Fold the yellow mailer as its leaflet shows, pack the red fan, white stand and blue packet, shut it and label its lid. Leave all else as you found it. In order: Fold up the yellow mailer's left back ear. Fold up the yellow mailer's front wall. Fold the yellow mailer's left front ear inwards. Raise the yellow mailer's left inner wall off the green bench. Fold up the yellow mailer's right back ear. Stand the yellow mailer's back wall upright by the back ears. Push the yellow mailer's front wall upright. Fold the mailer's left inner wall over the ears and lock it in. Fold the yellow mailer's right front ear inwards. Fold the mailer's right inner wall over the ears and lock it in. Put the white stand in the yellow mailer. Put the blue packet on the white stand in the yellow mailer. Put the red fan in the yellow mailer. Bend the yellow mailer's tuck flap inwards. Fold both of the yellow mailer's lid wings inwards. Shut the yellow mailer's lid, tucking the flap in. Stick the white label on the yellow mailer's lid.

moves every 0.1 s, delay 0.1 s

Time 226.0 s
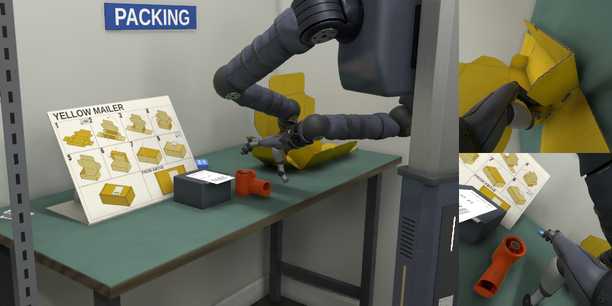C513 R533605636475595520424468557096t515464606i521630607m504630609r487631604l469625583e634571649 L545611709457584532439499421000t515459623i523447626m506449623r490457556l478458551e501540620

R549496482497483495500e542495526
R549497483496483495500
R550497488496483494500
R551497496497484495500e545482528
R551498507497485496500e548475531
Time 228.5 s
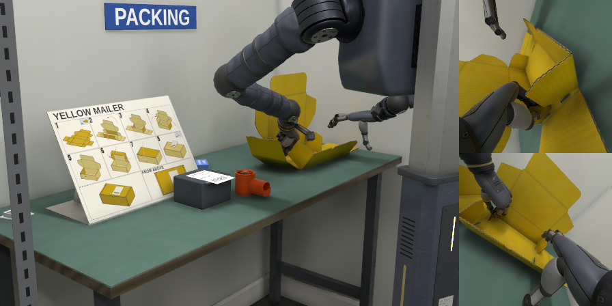C513 R605601724473593525433464564096t515464606i521630607m504630609r487631604l469625583e702529675 L545611710456584532439499421000t515459623i524447626m505449624r490457556l478458551e501539620

R490513527501503500500
R489514521
R490513517
R494508510
L497508499498500500500
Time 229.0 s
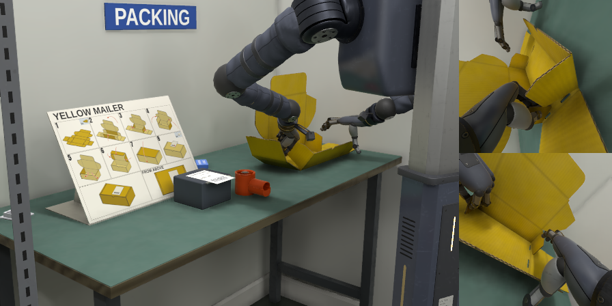C513 R600607734474593526434463566096t515464606i521630607m504630609r487631604l469625583e694535678 L545611710457584532439499421000t515459623i524447626m505449624r490457556l478458551e501539620

hold
hold
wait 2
R499502502
hold
hold
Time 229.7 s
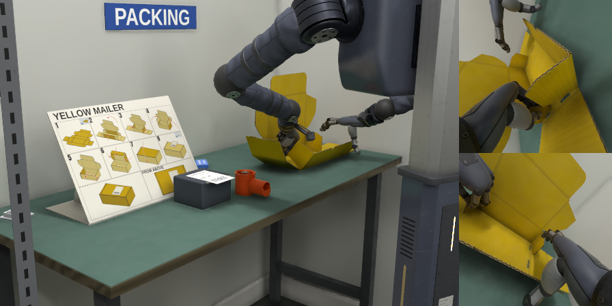C513 R600607735474593526434463566096t515464606i521630607m504630609r487631604l469625583e694535678 L545611710456584532439498421000t515459623i524447626m505449624r490457556l478458551e501539620

hold
R497501507 Lt504462477i493526485m500513493
R494501512
R492499513
R492497511
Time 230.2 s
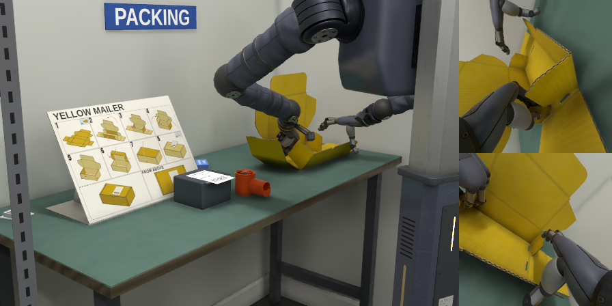C513 R598607739474593526434463566096t515464606i521630607m504630609r487631604l469625583e691535680 L545611710456584532439498421000t515459623i524447626m506449624r490457556l478458551e501539620

R492494510
R492494508
R492494507 L498508499
R492494507t500500501
R491495508
